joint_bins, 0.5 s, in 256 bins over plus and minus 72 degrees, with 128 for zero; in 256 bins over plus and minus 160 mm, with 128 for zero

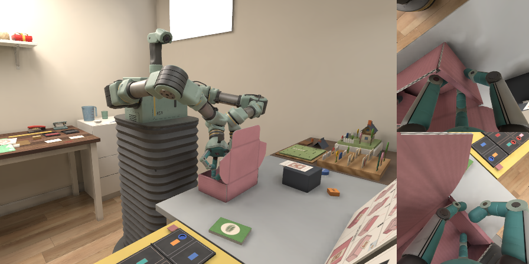R joints 103 1 -124 105 -145 113 48, 511 -81 890, 48 -49 -73, -86 -44 -27, 55, tips 0 0 146, 17 10 108, -74 44 139. L joints 80 35 -95 118 -148 101 146, 470 131 837, 25 0 -97, -2 100 0, 5, tips 0 10 144, 3 -9 145, -7 -9 142. Torso joints 333. Base. Camera 1034 -678 1236, -70 67 -22, 69 72 1

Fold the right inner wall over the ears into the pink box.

128 128 128 128 128 129 129 95 128 128 128 128 128 128 134 133 127 128 128 128 128 128 128 128 33 128 128 128 128 128 128 128 128 128 128 128 128 128
